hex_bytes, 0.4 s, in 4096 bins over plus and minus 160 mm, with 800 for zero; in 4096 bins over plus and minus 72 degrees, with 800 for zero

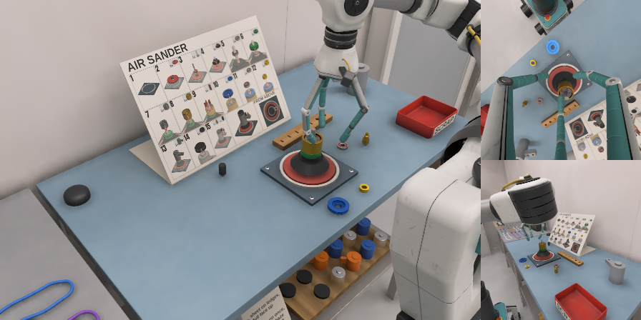R 180 552 792, -1 100 -2, -90 -1 44, 60, tips 0 -37 200, 31 18 200, -32 18 199. Base. Camera 705, -1 62 79, 100 1 0

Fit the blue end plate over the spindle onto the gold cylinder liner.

9765F3AE07F97DD9A4A78800800800800800800800800800800800800
